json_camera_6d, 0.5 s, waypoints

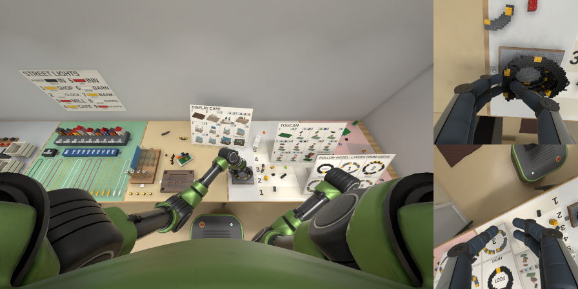R 499 266 682, 0 51 86, -93 -33 19, 24, tips 0 -21 146, 12 20 147, -12 20 147. L 121 173 921, -2 51 86, 100 4 0, 11, tips 0 16 146, 12 -13 146, -12 -13 147. Base. Head 0 59. Camera 960, 0 -51 -86
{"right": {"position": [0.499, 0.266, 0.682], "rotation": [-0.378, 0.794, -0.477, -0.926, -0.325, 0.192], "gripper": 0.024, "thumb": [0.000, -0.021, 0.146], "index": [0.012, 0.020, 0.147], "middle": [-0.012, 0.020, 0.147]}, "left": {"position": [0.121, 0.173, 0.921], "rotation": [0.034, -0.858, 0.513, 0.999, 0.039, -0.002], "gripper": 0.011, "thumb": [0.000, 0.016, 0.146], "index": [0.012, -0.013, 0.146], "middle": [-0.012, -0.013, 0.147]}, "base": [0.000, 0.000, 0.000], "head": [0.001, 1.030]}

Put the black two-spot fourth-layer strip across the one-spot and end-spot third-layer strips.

{"right": {"position": [0.499, 0.266, 0.682], "rotation": [-0.378, 0.794, -0.476, -0.926, -0.325, 0.193], "gripper": 0.024, "thumb": [0.000, -0.021, 0.146], "index": [0.012, 0.020, 0.147], "middle": [-0.012, 0.020, 0.147]}, "left": {"position": [0.120, 0.177, 0.924], "rotation": [0.034, -0.857, 0.515, 0.999, 0.039, 0.000], "gripper": 0.000, "thumb": [0.000, 0.010, 0.144], "index": [0.012, -0.010, 0.145], "middle": [-0.012, -0.009, 0.146]}, "base": [0.000, 0.000, 0.000], "head": [0.000, 1.030]}
